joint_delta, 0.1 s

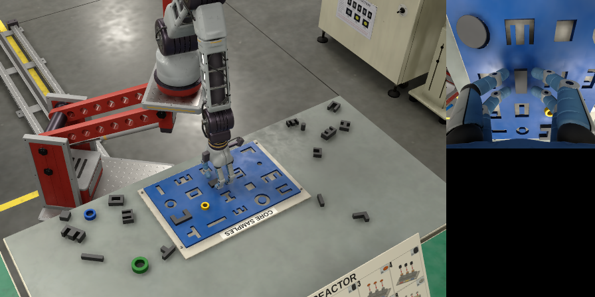R joints 62 36 131 1 14 -13, 466 -360 35, 0 0 -100, 64 -76 0, 36, tips 19 -26 146, 18 26 146, -18 26 146, -18 -26 146. Torso joints 421. Base. Camera 644 -1684 1443, -9 72 -69, 99 13 1

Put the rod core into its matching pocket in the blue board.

R455470518499512506506t500498501i500503501m500503501r500497501 B500500500
